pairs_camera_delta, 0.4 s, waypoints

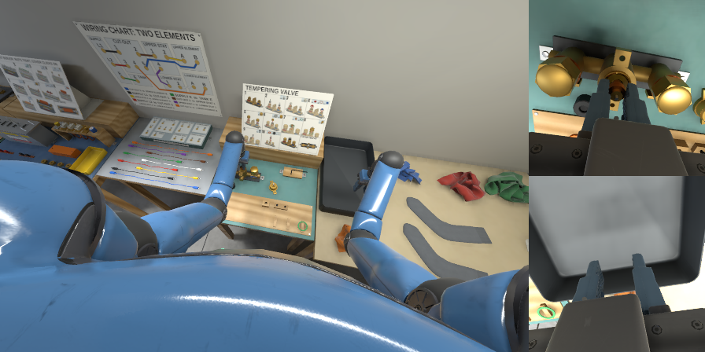R 448 59 820, 0 50 87, 98 16 -9, 36. L -122 -52 942, 1 46 89, 98 16 -9, 19. Base. Head 11 60. Camera 882, 0 -50 -87

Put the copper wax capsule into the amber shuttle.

R: position x=+0 y=+0 z=+0 | L: position x=+1 y=+5 z=+10 grip=+15 | base forward=+0 left=+0 turn_left=+0.0 | head pan=-0.1 tilt=+0.0
